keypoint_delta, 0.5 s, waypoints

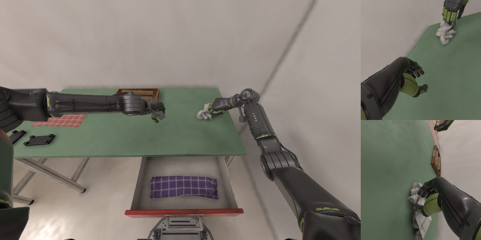R 216 492 546, 5 90 44, -99 -3 16, 26, tips 15 27 124, 21 67 125, 4 67 125, -12 68 122, -28 70 109. L -109 432 447, 0 98 17, -42 16 -89, 30, tips 15 -24 124, 21 -70 126, 4 -69 125, -13 -70 122, -28 -72 109. Base. Head 0 45. Camera 1420, 0 71 70, 100 0 0

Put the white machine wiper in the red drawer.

R497527504483487529492496502t500500500i500499500m500500500r500500500l500500500 L500500500502499504498501496t500500500i500500500m500499500r500499499l500500500 B500500500
